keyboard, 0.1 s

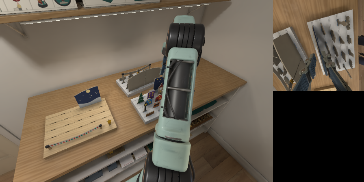R 174 453 660, -15 99 -8, 46 0 -89, 18. Base. Head -27 43. Camera 637, 0 68 73, 100 0 0

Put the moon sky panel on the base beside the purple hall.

> a14 r3 s4
